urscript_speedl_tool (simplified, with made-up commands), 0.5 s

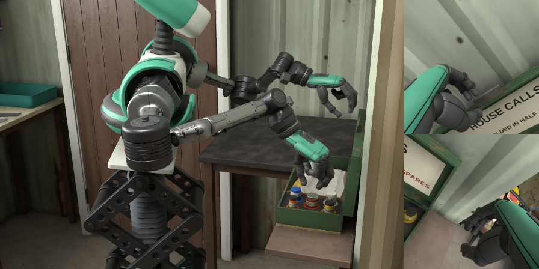R 250 519 1064, 0 100 0, 92 0 -39, 22, tips 15 29 124, 24 65 126, 7 65 126, -10 40 66, -21 39 59. L 394 427 1332, 45 88 -17, -82 48 31, 21, tips 15 -29 124, 24 -65 125, 7 -65 125, -10 -40 66, -21 -39 60. Base. Camera 1487, -1 34 94, 100 3 0

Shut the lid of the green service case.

right: speedl(in_tool([0.000, 0.000, 0.001, 0.00, 0.00, 0.00]), a=5)
right: rq_move(198)
right: set_thumb([0.000, 0.000, 0.000])
right: set_index([0.000, 0.000, 0.000])
right: set_middle([0.000, 0.000, 0.000])
right: set_ring([0.000, 0.000, 0.000])
right: set_little([0.000, 0.000, 0.000])
left: speedl(in_tool([0.029, -0.048, 0.046, 0.03, 0.00, 0.00]), a=5)
left: rq_move(197)
left: set_thumb([0.000, 0.000, 0.000])
left: set_index([0.000, 0.000, 0.000])
left: set_middle([0.000, 0.000, 0.000])
left: set_ring([0.000, 0.000, 0.000])
left: set_little([0.000, 0.000, 0.000])
set_base([0.000, 0.000, 0.000])
